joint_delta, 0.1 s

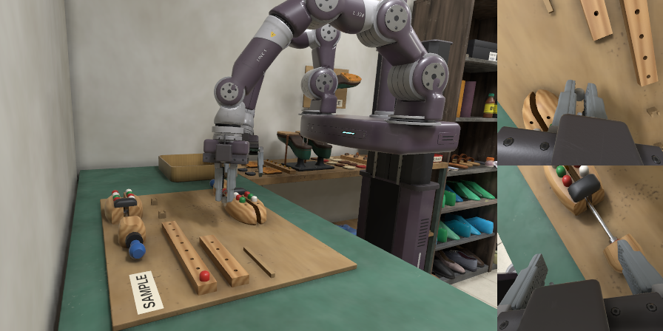R joints 19 -1 85 82 77 41 -157, 364 -140 87, 24 59 -77, 92 -39 -1, 94. L joints -14 43 25 75 -11 35 82, 521 98 93, 7 10 -99, 85 -52 1, 15. Torso joints 786. Base. Camera 778 733 298, -43 -88 -19, -90 44 3

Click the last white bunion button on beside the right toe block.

R500499500500501500499500 L452439536559485499747485 B500500500
